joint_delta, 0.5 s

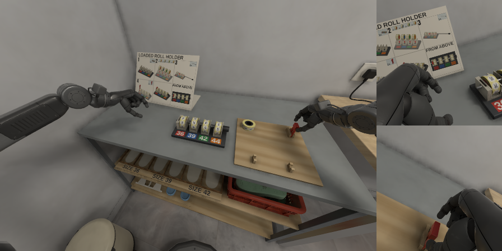R joints 87 60 -70 92 -119 53 -135, 651 -320 897, 23 20 -95, 97 -10 21, 25, tips 15 19 124, 15 75 126, 7 43 74, -10 40 66, -21 39 60. L joints 105 81 -88 105 101 -39 22, 550 329 958, 20 -47 -86, -96 7 -26, 26, tips 15 -18 124, 15 -75 125, 7 -43 74, -10 -41 66, -21 -39 60. Torso joints 178. Base. Camera 166 21 1266, 71 20 -67, 23 -97 -4

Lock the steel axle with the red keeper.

R495501499499502493494501t500499500i500500499m500500500l500500500 L500500500500500500500499t500500500m500500500r500500499l500500500 B500500500
